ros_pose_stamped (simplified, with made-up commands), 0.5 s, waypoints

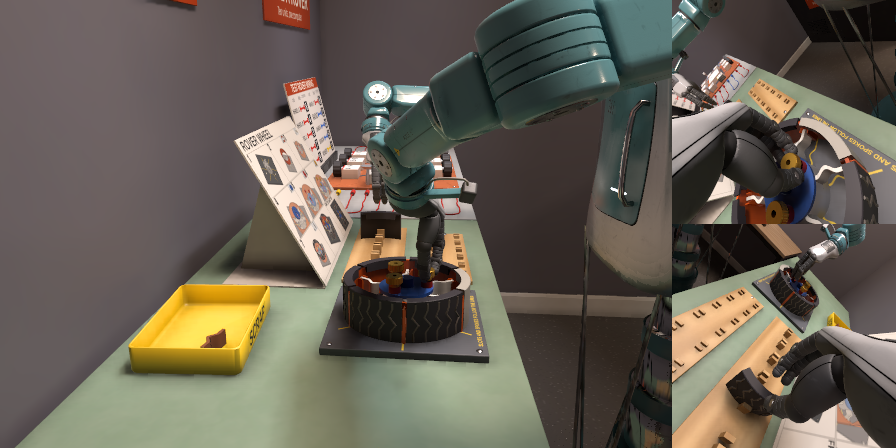R 494 -358 94, 0 0 -100, 1 100 0, 24, tips 15 27 125, 24 66 125, 7 66 125. L 403 52 78, 1 0 -100, 21 98 1, 16, tips 17 -31 124, 25 -62 126, 6 -62 125. Base. Camera 421 888 387, 13 -95 -27, -99 -13 -2
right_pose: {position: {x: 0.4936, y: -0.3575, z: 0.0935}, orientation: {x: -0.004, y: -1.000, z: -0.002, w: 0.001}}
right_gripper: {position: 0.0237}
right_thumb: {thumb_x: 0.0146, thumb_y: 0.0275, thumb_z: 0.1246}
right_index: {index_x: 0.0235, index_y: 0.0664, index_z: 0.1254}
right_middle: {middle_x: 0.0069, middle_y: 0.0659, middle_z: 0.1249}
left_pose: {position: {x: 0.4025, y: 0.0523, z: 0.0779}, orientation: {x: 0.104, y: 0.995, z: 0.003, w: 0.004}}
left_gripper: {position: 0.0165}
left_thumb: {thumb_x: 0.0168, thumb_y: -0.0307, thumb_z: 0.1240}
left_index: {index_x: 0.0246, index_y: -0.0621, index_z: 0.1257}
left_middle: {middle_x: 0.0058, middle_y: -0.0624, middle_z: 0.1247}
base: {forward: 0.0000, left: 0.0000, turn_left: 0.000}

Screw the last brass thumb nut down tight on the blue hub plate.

right_pose: {position: {x: 0.4935, y: -0.3575, z: 0.0932}, orientation: {x: -0.004, y: -1.000, z: -0.002, w: 0.001}}
right_gripper: {position: 0.0236}
right_thumb: {thumb_x: 0.0147, thumb_y: 0.0276, thumb_z: 0.1246}
right_index: {index_x: 0.0235, index_y: 0.0667, index_z: 0.1254}
right_middle: {middle_x: 0.0069, middle_y: 0.0658, middle_z: 0.1250}
left_pose: {position: {x: 0.4024, y: 0.0512, z: 0.0786}, orientation: {x: 0.602, y: 0.798, z: 0.000, w: 0.005}}
left_gripper: {position: 0.0018}
left_thumb: {thumb_x: 0.0166, thumb_y: -0.0458, thumb_z: 0.1193}
left_index: {index_x: 0.0230, index_y: -0.0542, index_z: 0.1234}
left_middle: {middle_x: 0.0065, middle_y: -0.0567, middle_z: 0.1231}
base: {forward: 0.0001, left: -0.0002, turn_left: 0.000}
